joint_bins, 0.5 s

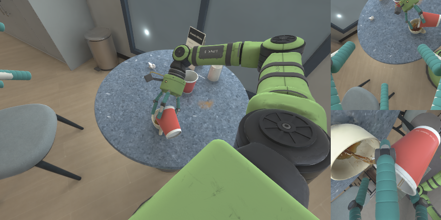R joints 76 74 -95 98 -41 79 -80, 351 -243 851, -33 74 -59, -93 -16 33, 78. L joints 80 30 -36 111 -85 88 4, 443 5 1147, 21 -75 -63, -96 -27 0, 102. Torso joints 645. Camera 106 -49 1306, 45 -39 -80, -66 -76 0

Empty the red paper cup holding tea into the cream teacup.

118 116 127 100 155 144 135 192 128 128 128 128 128 128 128 255 128
